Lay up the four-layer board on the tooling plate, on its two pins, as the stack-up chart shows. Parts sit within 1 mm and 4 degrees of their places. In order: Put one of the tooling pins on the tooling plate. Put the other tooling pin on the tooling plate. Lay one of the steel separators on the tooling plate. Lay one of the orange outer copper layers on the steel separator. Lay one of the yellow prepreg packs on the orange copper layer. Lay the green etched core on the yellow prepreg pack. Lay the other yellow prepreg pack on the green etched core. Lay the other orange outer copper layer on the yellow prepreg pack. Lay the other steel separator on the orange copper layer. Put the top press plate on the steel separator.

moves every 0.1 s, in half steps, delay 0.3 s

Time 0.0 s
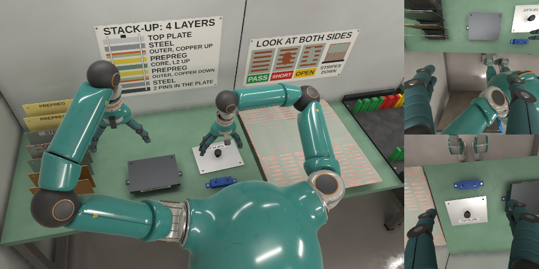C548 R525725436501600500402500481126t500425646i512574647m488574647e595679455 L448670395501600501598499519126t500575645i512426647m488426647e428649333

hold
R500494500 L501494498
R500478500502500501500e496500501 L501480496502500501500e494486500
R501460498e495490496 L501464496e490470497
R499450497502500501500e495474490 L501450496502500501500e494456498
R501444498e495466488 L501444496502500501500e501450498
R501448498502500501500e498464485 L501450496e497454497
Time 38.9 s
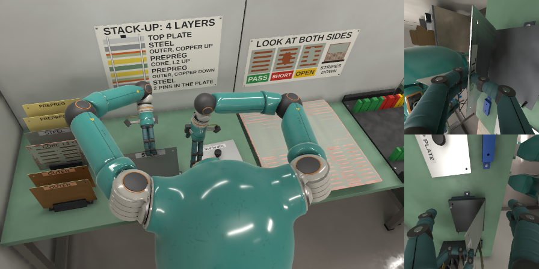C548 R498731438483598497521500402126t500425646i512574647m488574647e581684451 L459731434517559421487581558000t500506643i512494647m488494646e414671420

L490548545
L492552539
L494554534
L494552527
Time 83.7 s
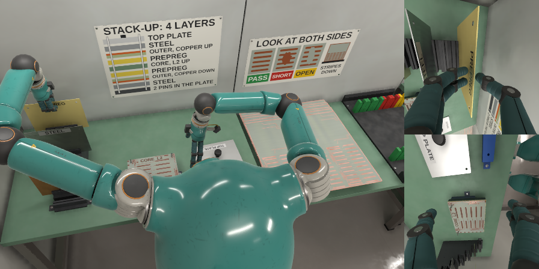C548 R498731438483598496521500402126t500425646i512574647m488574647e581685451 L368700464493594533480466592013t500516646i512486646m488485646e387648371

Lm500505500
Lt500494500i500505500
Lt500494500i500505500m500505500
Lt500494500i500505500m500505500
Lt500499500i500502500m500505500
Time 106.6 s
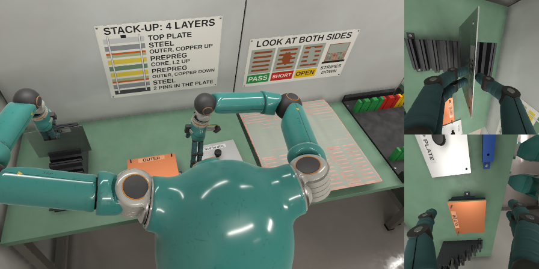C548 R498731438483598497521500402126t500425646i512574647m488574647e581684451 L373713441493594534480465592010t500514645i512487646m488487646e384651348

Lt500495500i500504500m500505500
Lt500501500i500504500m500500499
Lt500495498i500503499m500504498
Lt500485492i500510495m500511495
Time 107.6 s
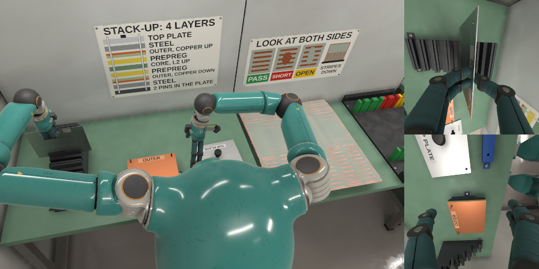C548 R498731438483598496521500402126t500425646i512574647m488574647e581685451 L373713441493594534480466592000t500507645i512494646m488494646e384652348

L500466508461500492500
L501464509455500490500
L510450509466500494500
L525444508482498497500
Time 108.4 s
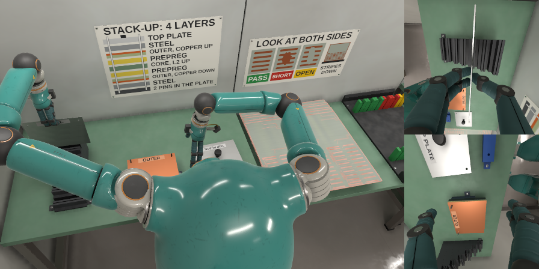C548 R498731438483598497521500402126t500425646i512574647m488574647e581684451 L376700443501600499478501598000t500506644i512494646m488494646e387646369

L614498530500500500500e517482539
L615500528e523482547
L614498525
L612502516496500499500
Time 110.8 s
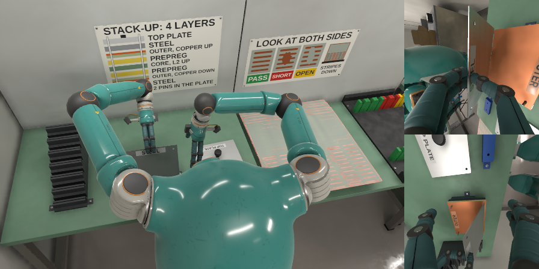C548 R498731438483598496521500402126t500425646i512574647m488574647e581685451 L460728435517559421488581557000t500506644i512493646m488493647e417663421

L497512497499500497500
L494526498500500494500i500521488
L493534517
L491534537
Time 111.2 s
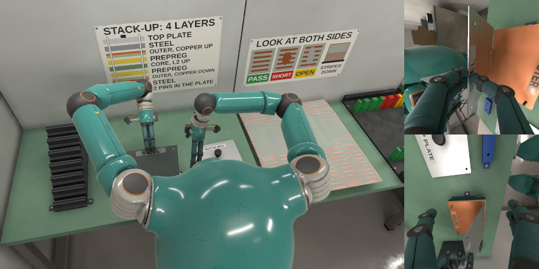C548 R498731438483598496521500402126t500425646i512574647m488574647e581685451 L459728434517559421488581558000t500506644i512493646m488493647e417663421

L491538543
L491540541
L492546537
L492548533
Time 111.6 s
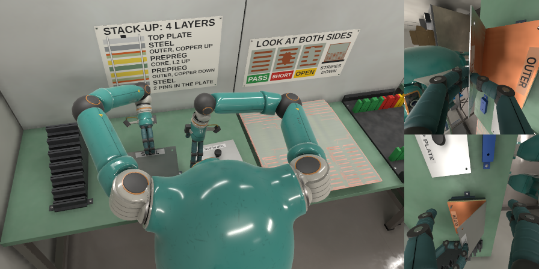C548 R498731438483598497521500402126t500425646i512574647m488574647e581684451 L458736439519558421490581558000t500506644i512493646m488494646e419668423

L493552529
L496552526
L496546520
L498538514t500478487i500519490
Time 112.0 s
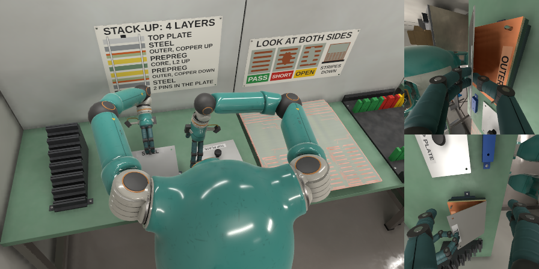C548 R498731438483598497521500402126t500425646i512574647m488574647e581684451 L456746447519558421490581557000t500507645i512494646m488494646e427678428

L498522508
hold
L499500502504500501500t500476486i500518491m500518491
hold
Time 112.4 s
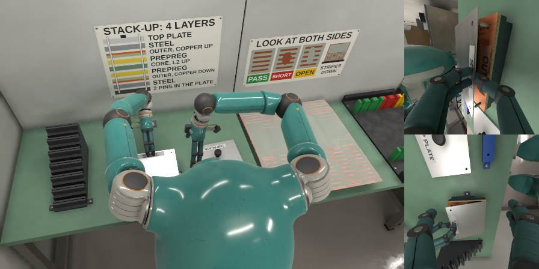C548 R498731438483598497521500402126t500425646i512574647m488574647e581684451 L455756451519558421490582557000t500508646i512494645m488495646e436689430

hold
hold
hold
L499502502
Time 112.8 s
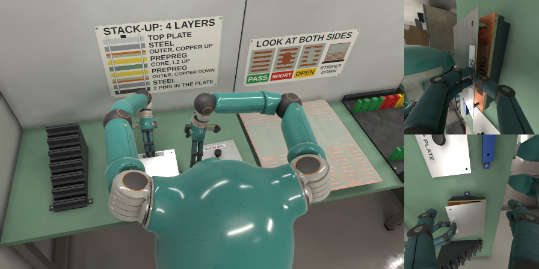C548 R498731438483598496521500402126t500425646i512574647m488574647e581684451 L455756451518559421490581558000t500508646i512494645m488495646e436689430

L501506503
L501508503
L501508503
hold
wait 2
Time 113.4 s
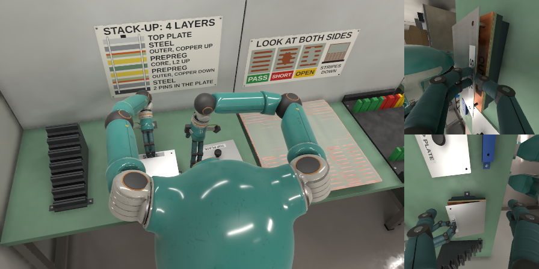C548 R498731438483598496521500402126t500425646i512574647m488574647e581685451 L455757451519559421490581558000t500509646i512494645m488495646e437690430

R513506512499512496500t500508500i500492500m500492500 Lt500487494i500509496m500509496
R526512525499526489500t500512500i500488500m500488500 Lt500501500i500501500m500501500
R535516534500536487500t500511500i500489500m500489500 L499498502t500501500i500498500m500498500
R540516540500540485500t500509499i500490499m500490499 L499496502t500502499i500497500m500497500
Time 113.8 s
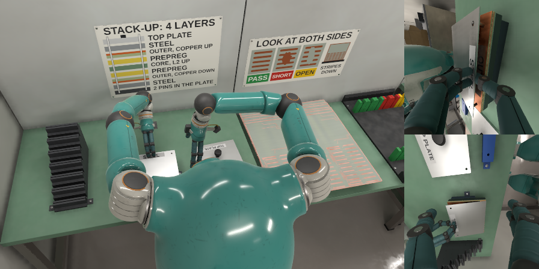C548 R498731438483598497520500402126t500425646i512573647m488573647e581684451 L455757451518558421490581558000t500509646i512494645m488495646e438691430

R541520542500542485500t500507500i500489500m500489500 L499494504t500502499i500495500m500495500
R542524540500542487500t500506500i500489500m500489500 L498494508504498501500t500506499i500491501m500491501
R539526537499540491500t500506500i500488500m500488500 L498496512508498500500t500515499i500483501m500484501
R535526534500536494500t500507500i500489500m500489500 L498498514510500501500t500524498i500477501m500477501
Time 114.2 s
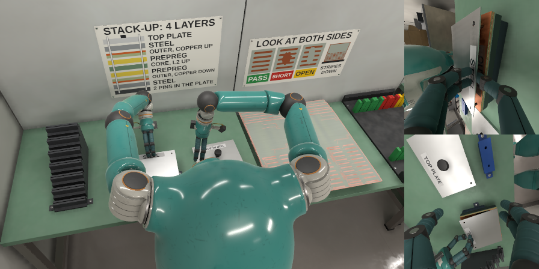C548 R507735446493600500492499400102t500440646i512558647m488558647e584684451 L455757451518559421490581558004t500513647i512492645m488493646e437691430

R530528530499532496500t500507500i500489500m500489500 L497500516511500504500t500532497i500474501m500475501
R529530528499530497500t500508500i500488500m500488500 L495494517515500505500t500527499i500471500m500472500
R529532528501528498500t500509500i500490500m500490500 L494470513522500505500t500522500i500471500m500471500
R529532528501528498500t500509500i500495500m500495500 L493444502525500506500t500521501i500475499m500473499e437406480
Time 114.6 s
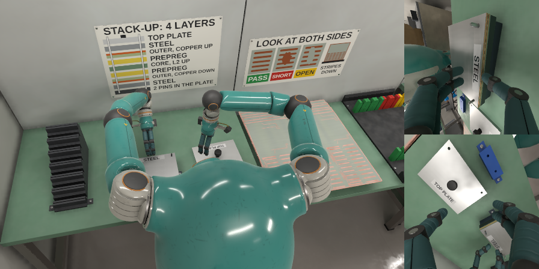C548 R515741454499600500464500407081t500447646i512545647m488545647e589686450 L455757454518564425489577563042t500532645i512473647m488474647e436689430

R524528522500524500500t500509500i500496500m500496500 L479440481527500506500t500521501i500476500m500473499
R521524519502520501500t500510500i500498500m500498500 L463448459525500506500
R519524519500520500500t500506499i500493499m500493499 L450454446527500506500i500490499
R521522521500522500500t500503500i500499500m500499500 L439452435531498508500t500503499
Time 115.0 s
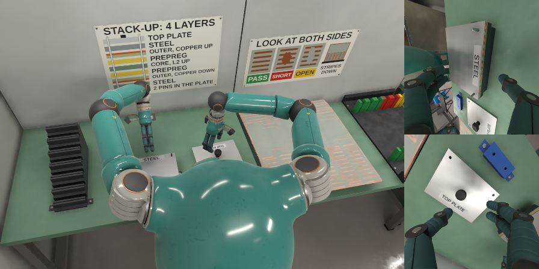C548 R521747460500600500445500417060t500457646i512535647m488535647e594689449 L453749456515576437485565575106t500563646i512440647m488440648e428676428

R519520519500518500500t500506499i500496499m500496499 L430452423534498506500t500502500
R512512510500510500500t500502500i500502500m500502500 L425460418539498504500t500501500
L425470418542498499500
L427478418542496494500
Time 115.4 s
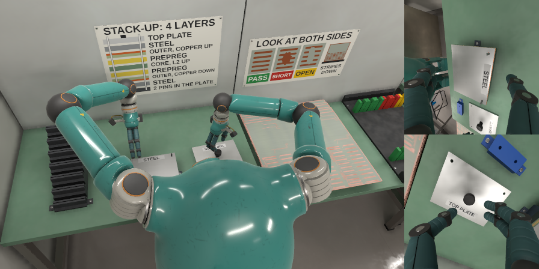C548 R526753464500600500432500426049t500465646i512531647m488531647e598692447 L441739444511589456481545587126t500574646i512427647m488426647e407657412

Rt500499500 L430486423542496492500
L444490438536498492500
L461494456525498493500
L480498477511500497500
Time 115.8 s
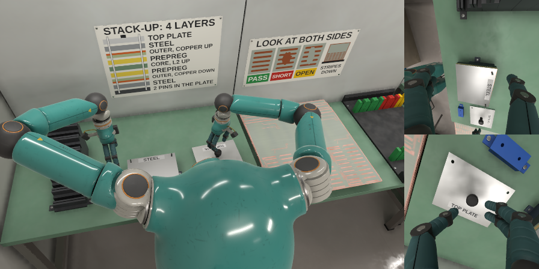C548 R527754465500600500430500428048t500467645i512532646m488532646e599693447 L425732428513598488479515597126t500575646i512426646m488426647e388649377

hold
hold
hold
hold
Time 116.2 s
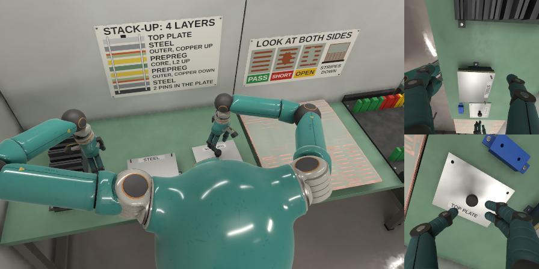C548 R527754465500600500431500428049t500466645i512532646m488532646e599693447 L417731420517598504479499598126t500575646i512426646m488426647e384652350

R500518500
R502538501
R503550499500502500500
R502550501
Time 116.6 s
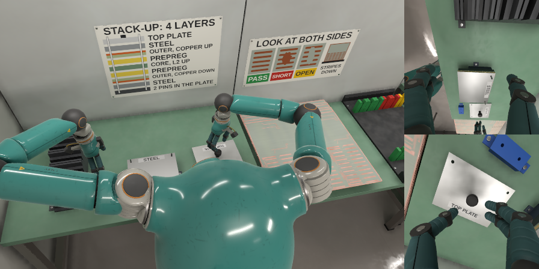C548 R527754465500600500431500428049t500466645i512532646m488532646e599693447 L417731420517599504479500598126t500575646i512426646m488426647e384652351

R502544501
R500534500
R500520500
R500506500
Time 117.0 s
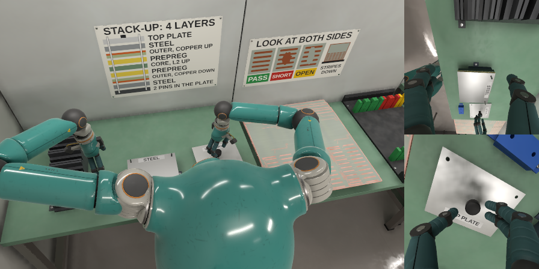C548 R527765465500600500430500429049t500466645i512532646m488532646e598698446 L417731420517599504479500598126t500575646i512426646m488426647e384652351

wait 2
Rt500504500i500496500m500496500
Rt500505500i500495500m500495500
Rt500505500
Rt500505500i500495500m500495500
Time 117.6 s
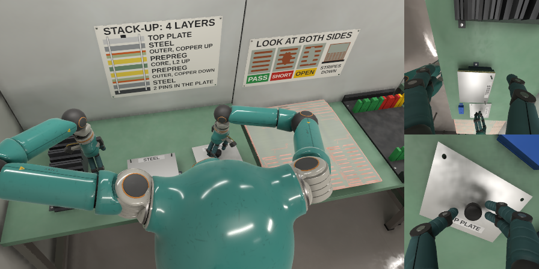C548 R527768465500600500430500429049t500466645i512532646m488532646e598700445 L417731420517599504479500598126t500575646i512426646m488426647e384652351

Rt500505500i500495500m500495500
Rt500505500
Rt500505500i500496500m500496500
Rt500505500i500496500m500496500
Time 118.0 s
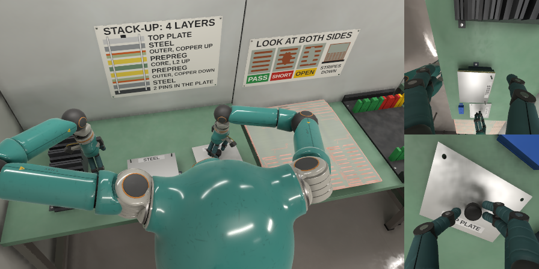C548 R527768465500600500430500429037t500473645i512526646m488526646e598700445 L417731420517599504479500598126t500575646i512426646m488426647e384652351

Rt500505500i500496500m500496500
Rt500505500i500496500m500501500
Rt500504499i500497499m500497499
Rt500513495i500490497m500489497
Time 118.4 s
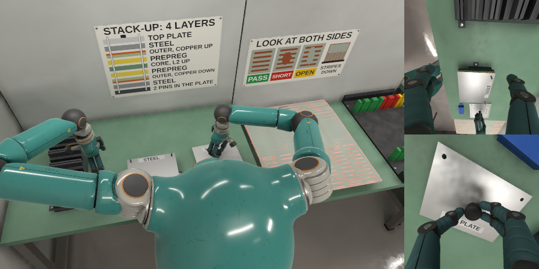C548 R527768464500600500430500429027t500479645i512522646m488522647e598700445 L417731420517599504479500598126t500575646i512426646m488426647e384652351

Rt500522490i500483494m500481494
Rt500517492i500486495m500485495
Rt500518492i500485495m500484495
Rt500519492
R500496500i500485495
R500480500i500484494m500484494
R500458500t500521491i500483494m500482494
R500428500t500523489i500481493m500480493
R497406497502504501500t500525488i500480492m500479492
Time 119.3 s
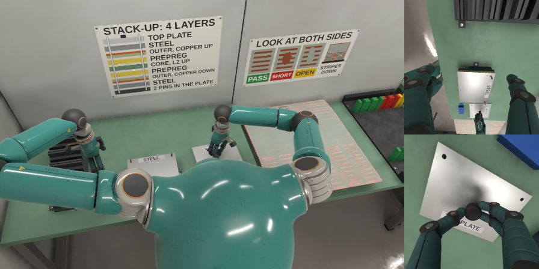C548 R528768464500600500430500429022t500481645i512520646m488520646e598700445 L417731420517599504479500598126t500575646i512426646m488426647e384652351

R480406491500526500500e489454513
R462424482497552501500m500480492e468466515
R445456474497572501500e452488512
R438482472500584500500e443506509
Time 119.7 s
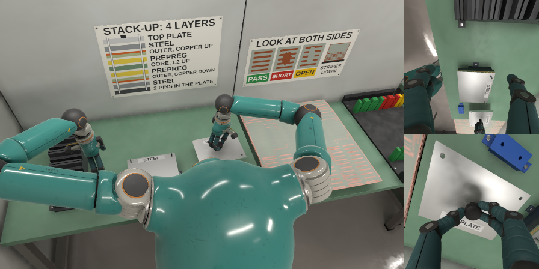C548 R527752464500600501427501431021t500481645i512519646m488520646e599693447 L418731420517599504479500598126t500575646i512426646m488426647e384652351

R436496471500590500500e437514505
R434498471499590502500e436514503
R434496471499590502500e435512499
R434498469499592502500e434514496
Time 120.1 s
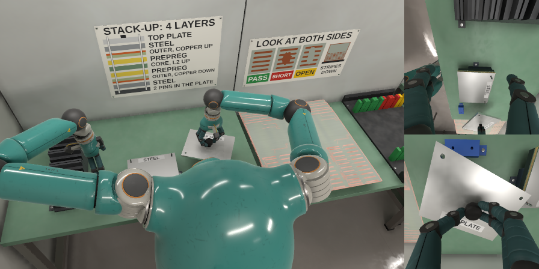C548 R515744459500600500402500481021t500482645i512519646m488520646e590690449 L417731420517599504479500598126t500575646i512426646m488426647e384652351

R434496469499592502500e435512494
R434496469499590502500e433512492
R434496471499590502500e433512487
R434498469499592502500e432512483
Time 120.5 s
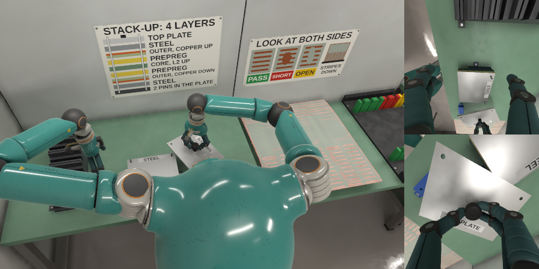C548 R500745452500600500412500547021t500482645i512519646m488520646e576694449 L417731420517599504479500598126t500575646i512426646m488426647e384652351

R436496469499592502500e433510481
R434496469499592502500e432508476
R436496471500590500500e433508475
R436496471500590500500e434506471
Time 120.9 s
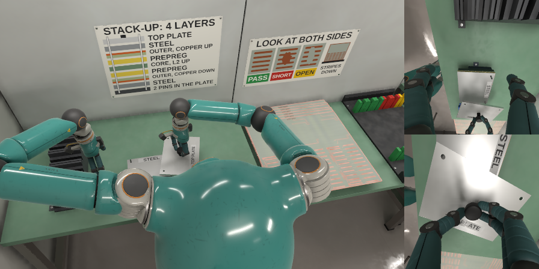C548 R485745446500600500462500592021t500482645i512519646m488520646e561697446 L417731420517599504479500598126t500575646i512426646m488426647e384652351

R434496469499590502500e435504467
R436494471501586503500e437500466 L500498500
R447498475499574502500e447500469
R460502481499558502500e462502475
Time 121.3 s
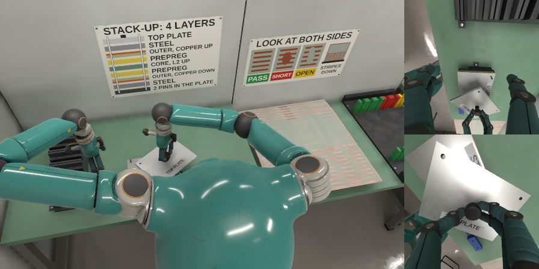C548 R471745440500600500529500596021t500482645i512519646m488520646e546699441 L417731420517599503479500598126t500575646i512426646m488426647e384652351

R478506491502534501500e478502483
R493514496500514500500e492506491
R499510497e501506498
Re500502500
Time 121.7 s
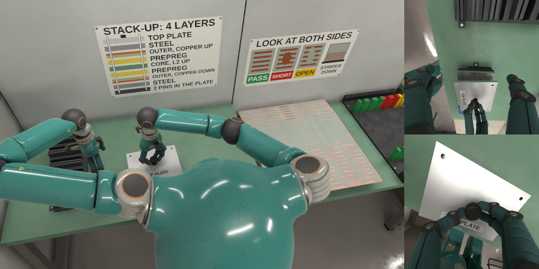C548 R460745435500600500572500570021t500482645i512519646m488520646e534699434 L417731420517599504479500598126t500575646i512426646m488426647e384652351

hold
hold
hold
hold
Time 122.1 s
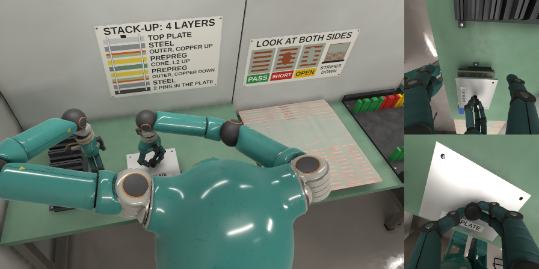C548 R460748435500600500574500567021t500482645i512519646m488520646e533700432 L417731420517599504479500598126t500575646i512426646m488426647e384652351

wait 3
R498498499499502496500
R494502498498504493500
R494500498499502496500
hold
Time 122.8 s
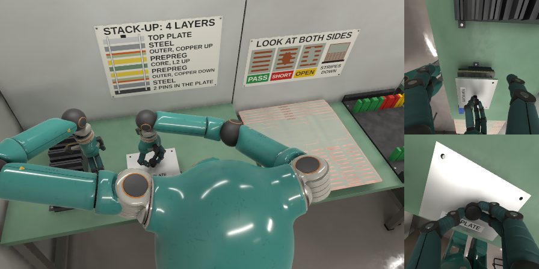C548 R460748435500600500574500567021t500482645i512519646m488520646e533700432 L417731420517599504479500598126t500575646i512426646m488426647e384652351

R500500500
R500504500
R500508500
R500508500
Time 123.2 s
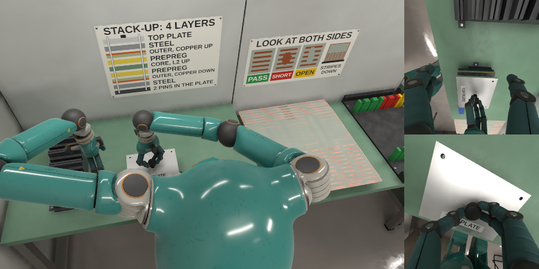C548 R459748435503600499575498566021t500482645i512519646m488520646e531699431 L417731420517599504479500598126t500575646i512426646m488426647e384652351

R499504497
R497502495500498500500
R499500496
R500500500
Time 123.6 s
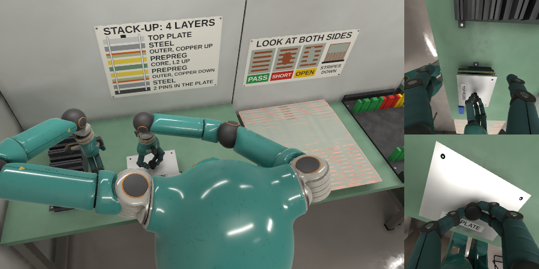C548 R459751435503600499575498566021t500482645i512519646m488520646e531700431 L417731420517599504479500598126t500575646i512426646m488426647e384652351

R505500506
R508500509
R506498508
R503498505
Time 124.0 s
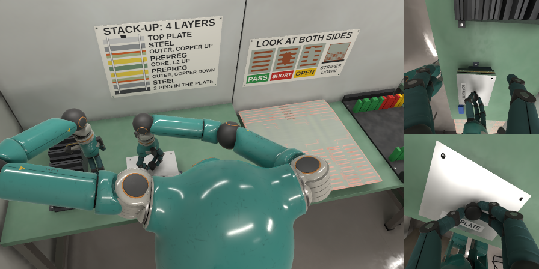C548 R459752434503600499574498567021t500482645i512519646m488520646e531701430 L417731420517599504479500598126t500575646i512426646m488426647e384652351

R500500500
R499502497
R499502497
R499502497
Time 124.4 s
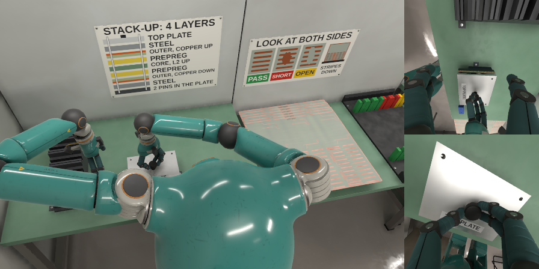C548 R459752435503600499574499567021t500481645i512519646m488520646e531701431 L417731420517599504479500598126t500575646i512426646m488426647e384652351

R500500500
R500500500500502500500
hold
R500498500500500500500
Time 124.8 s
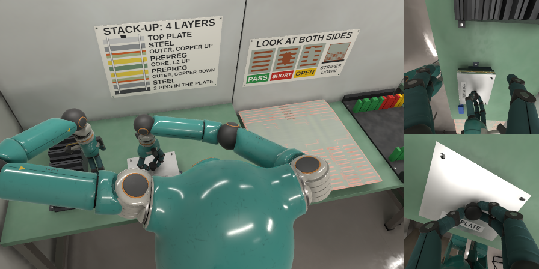C548 R459754435503600499574498567021t500482645i512519646m488520646e531702430 L417731420517599504479500598126t500575646i512426646m488426647e384652351

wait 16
R499498497
hold
hold
hold
hold
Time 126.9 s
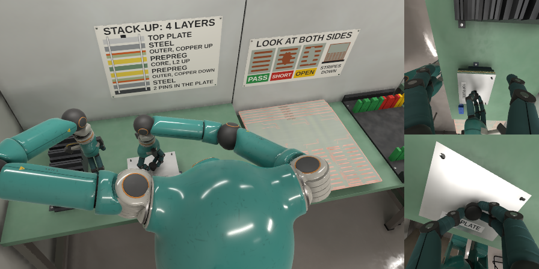C548 R459754434503600499575498566021t500482645i512519646m488520646e531702430 L417731420517599504479500598126t500575646i512426646m488426647e384652351

hold
hold
hold
hold
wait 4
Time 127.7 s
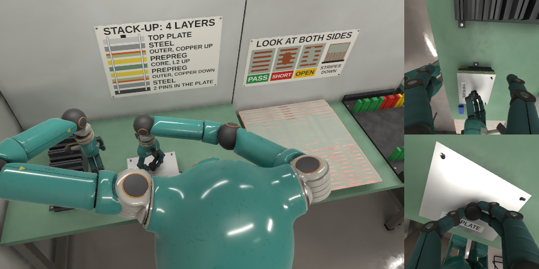C548 R459754434503600499575498566021t500482645i512519646m488520646e531702430 L417731420517599504479500598126t500575646i512426646m488426647e384652351

hold
hold
hold
hold
hold
hold
hold
hold
hold
hold
Rt500524489m500479491
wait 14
R498504499t500513495i500490496m500489496
Rt500501500i500499500m500499500
R500504500t500498500i500501500m500501500
Rt500497500i500502500m500502500
Rt500496500i500503500m500503500
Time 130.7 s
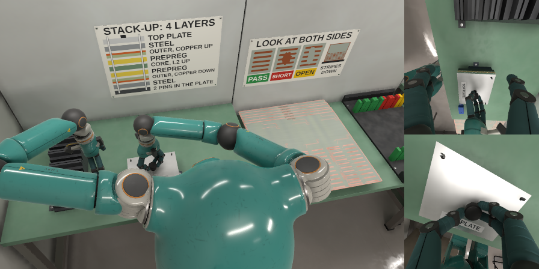C548 R459754434503600499575498566021t500481645i512519646m488520646e531702430 L417731420517599504479500598126t500575646i512426646m488426647e384652351

R500498500t500492500i500508500m500507500
R500480500t500484500i500516500m500516500
R500464500t500482500i500517500m500516500
R506452502e502470513
